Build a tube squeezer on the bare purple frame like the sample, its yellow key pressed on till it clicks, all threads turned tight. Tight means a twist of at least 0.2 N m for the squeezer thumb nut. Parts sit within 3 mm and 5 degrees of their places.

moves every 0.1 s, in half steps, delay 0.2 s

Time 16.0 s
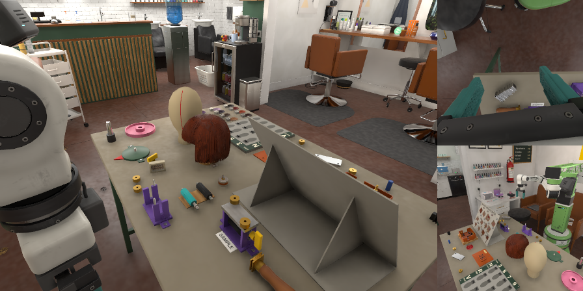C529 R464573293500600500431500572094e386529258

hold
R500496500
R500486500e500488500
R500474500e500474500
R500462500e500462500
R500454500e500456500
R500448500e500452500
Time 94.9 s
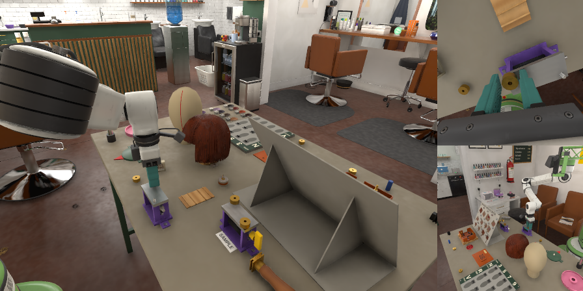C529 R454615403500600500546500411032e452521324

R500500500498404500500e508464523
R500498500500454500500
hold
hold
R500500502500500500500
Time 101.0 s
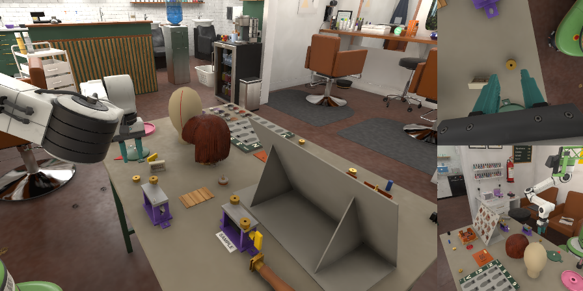C529 R431612428500600499411500455037e446544344

R498532500502480500500
R500514498500492500500
hold
R500500500500500500500
R500500500
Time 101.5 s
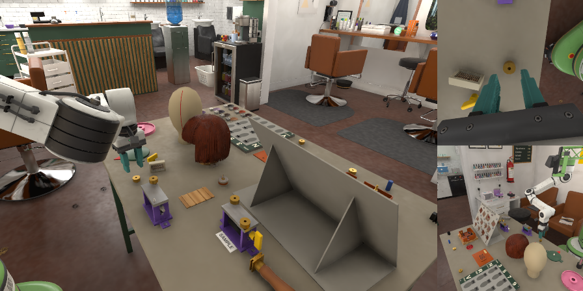C529 R430622430500600500427500431037e445546347

R500502500
R502518500
R502538498e494512501
R500546498e492516501
R502544498e490518501
R500536500e492516501
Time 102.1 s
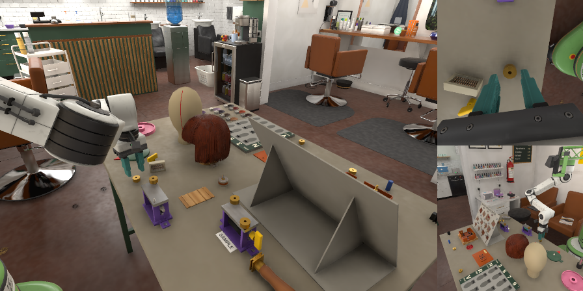C529 R430627429500600500427500431037e445548347

R500528500
R500516500
hold
hold
hold
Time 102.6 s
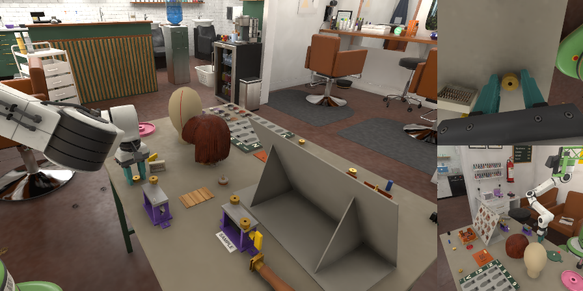C529 R430635429500600500427500431037e442551348

R500498500500500500464
hold
hold
hold
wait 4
R498490500500498500500
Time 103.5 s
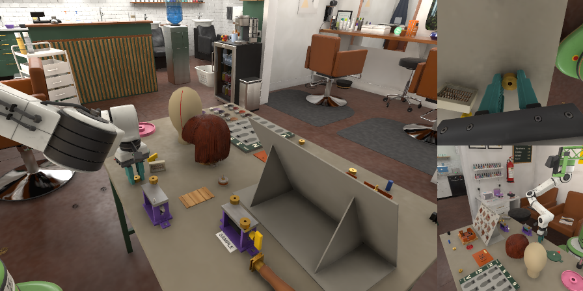C529 R431635429500600500427500431025e443551348

R498472500500492500500
R500448500500486500500
R500428500500480502500
R502414496500472502500e527442493
R505412491500466500500e529434489
R515424477500454500500
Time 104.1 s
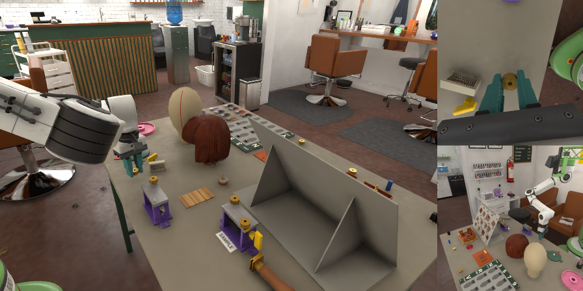C529 R430625429500600500434500425025e446546347

R527446457500436500500
R539466438500420500500
R545484424500410500500
R547492419500404502500e508436428
R549494417498402500500
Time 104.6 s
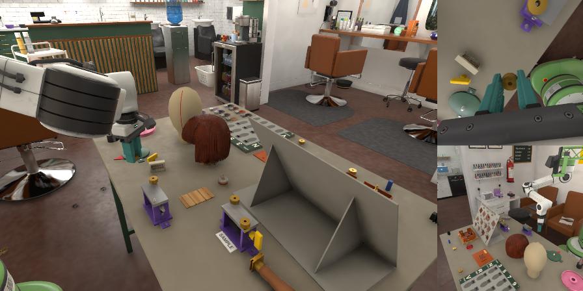C529 R436607421500600501480501402025e452529338

R551494417498402500500
R549494417500404500500
R547492421500408500500
R542494428500416500500e489446451
R537496442500428500500e492456465
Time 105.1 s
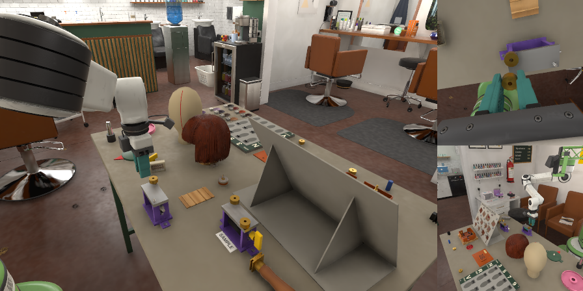C529 R449606399500600500563500423025e452513319

R529498453500442500500e493466471
R520502464500458500500
R513506477500472500500
R505506489500484500500
R502502496
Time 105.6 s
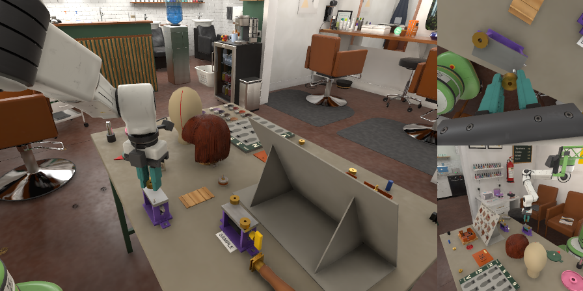C529 R458605384500600500596500472025e450503309

hold
hold
hold
R500512500
R500526500
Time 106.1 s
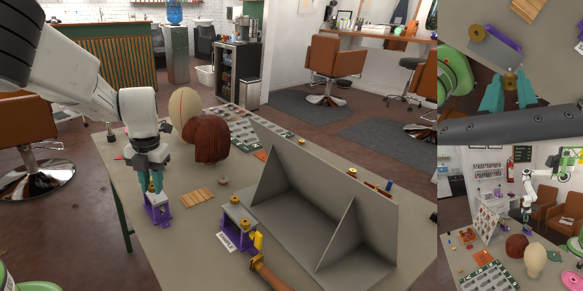C529 R459606382500600500598500479025e449503309

R500530500
R500524500
R498518500
R500512500
hold
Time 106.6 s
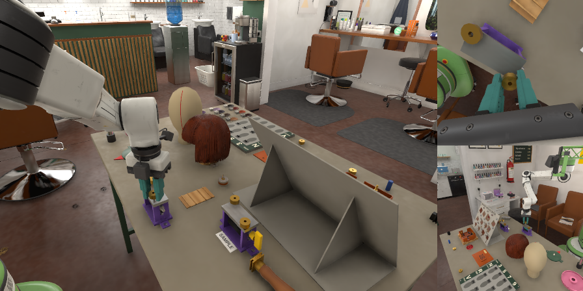C529 R459612382500600500598500479025e450507309

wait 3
R498502500
R498504500498502500500
R500506500498514500500
R500504500500532500500
R500502500500568500500
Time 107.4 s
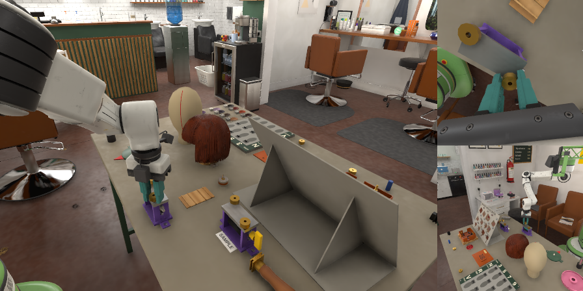C529 R459614382500600500598500479025e450509310

R500502500500602500500e490538483
R500502500500618498500
R500502500500622498500
R500502500500622498500e482552482
R500502500500622498500
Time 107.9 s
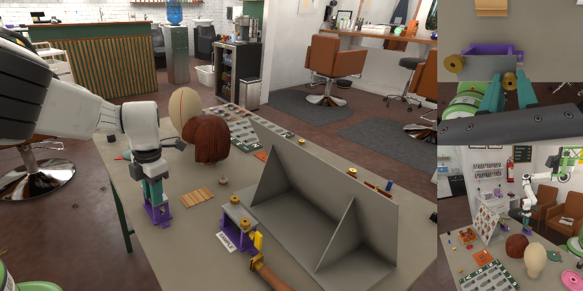C529 R459614382500600499562500422025e448517306

R500502500500624498500
R500502500500624500500e477554485
R500502500500622500500
R500502500500622500500
R500502500500624500500e473556493
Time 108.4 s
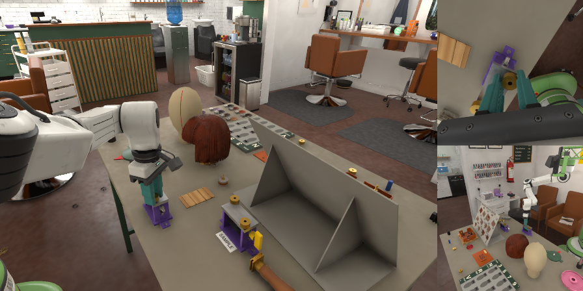C529 R459614382500600500456500410025e442531302

R500502500500624498500
R500502500500622498500
R500502500500622500500
R500502500502622500500e465560506
R500502500500624498500
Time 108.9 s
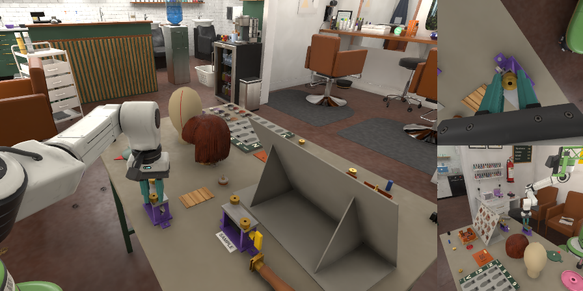C529 R459614382500600499400500500025e435546301

R500502500500624500500
R500502500500622500500e456564519
R500502500500622498500
R500502500500622498500e455560527
R500502500500624498500
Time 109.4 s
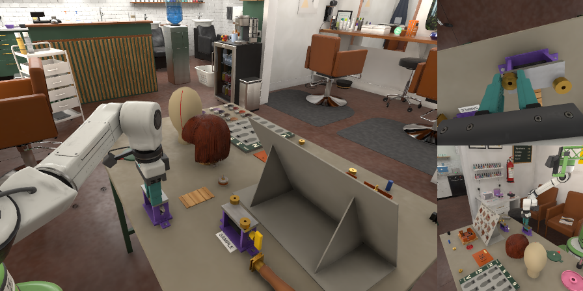C529 R459614382500600500447500585025e425562304

R500502500500624500500e451558539
R498500500500622500500
R498500500500614498500e455548543
R498500500500574498500
R498500500500528500500
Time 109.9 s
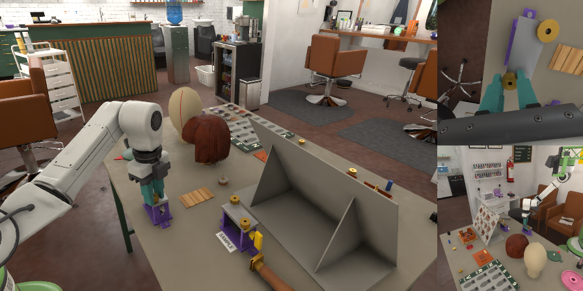C529 R459614382500600499562501578025e413577314

hold
hold
R498502500500500500510
R498502500500500500507
hold
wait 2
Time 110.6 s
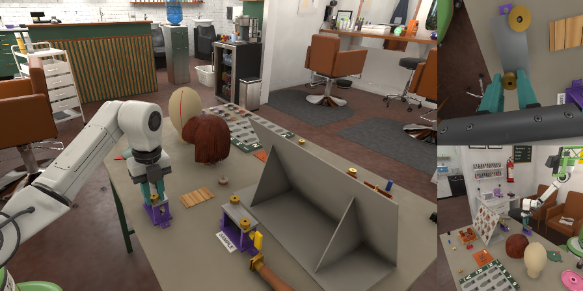C529 R459614382500600499584500554025e409581318

hold
R502498500500474500500
R502498500500426500500e530470467
R500500500500392500500
R498500500500380502500e546446453
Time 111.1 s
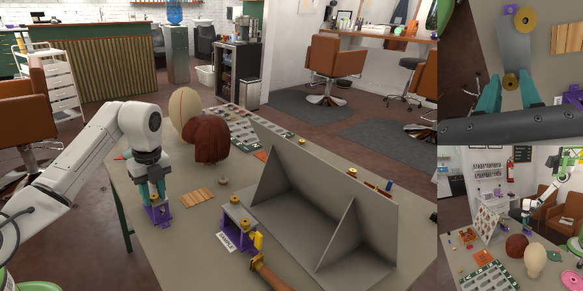C529 R459615382500600499580500560032e410581317

R498500500500378502500
R500500500500380502500e546438463
R500500500502380502500
R500498500502378500500
R500498500500378500500e543436479
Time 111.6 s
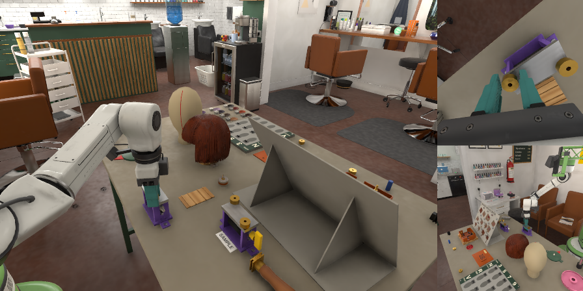C529 R459615382500600499475501597032e422567306

R500498500500380500500
R500498500500380502500
R500500502500378502500e537438494
R500500500500378500500
R500498498500380500500
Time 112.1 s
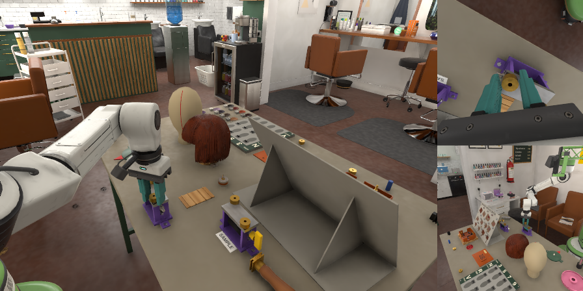C529 R459615382500600500402500520032e432550301

R500498500500380500500e530440503
R500500502500378500500
R498500500500378502500
R500498500500380502500
R500498500500380500500e523444513
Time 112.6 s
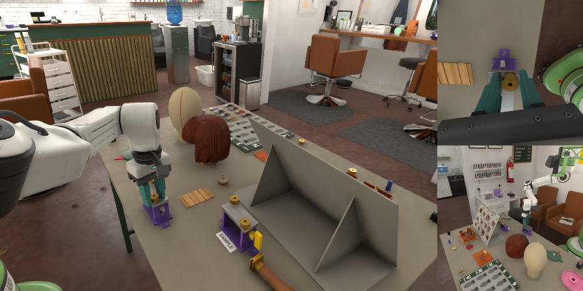C529 R459615382500600500440500420032e441534301

R500498500500378500500
R500498500500378500500
R500500500500380500500
R500500500500380502500e516450520
R500498500500378502500
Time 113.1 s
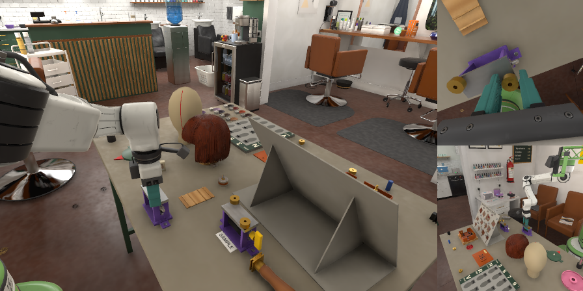C529 R459615382500600499535499407032e447520305

R500498500500404500500
R498500500500454500500
hold
R500498500
R500498500500500500500
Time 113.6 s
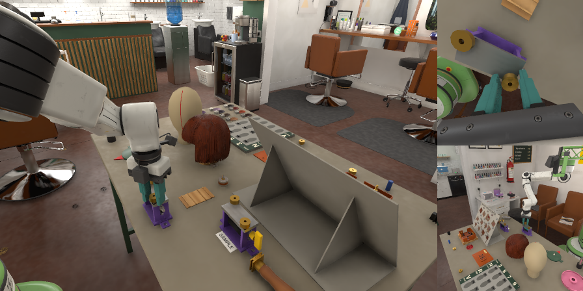C529 R459615382500600499595500468032e450511310

hold
hold
R500500500500500500468
hold
hold
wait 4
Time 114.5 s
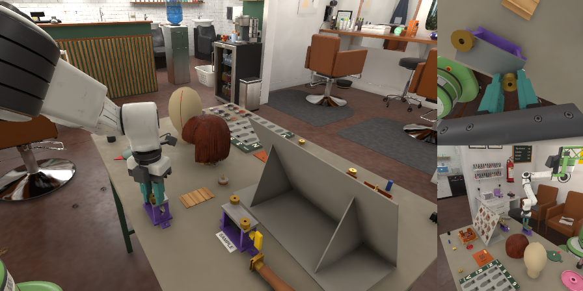C529 R459615382500600499595500468025e450511310

hold
R500498500500526500500
R500498500500574500500e492522483
R500498500500610500500
R500498500500620498500
R500498500500620498500e483546476
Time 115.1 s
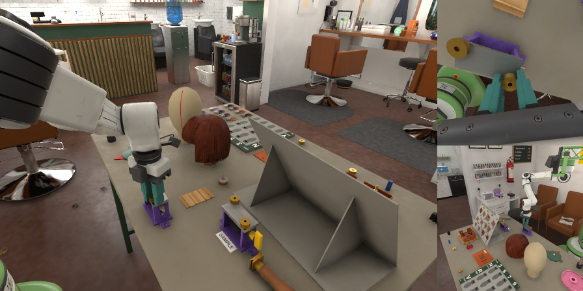C529 R459615382500600499584500446025e449513309

R500498500502622500500
R500500500500622500500
R500500500500622500500e479550486
R500500500500622500500
R500500500500622498500
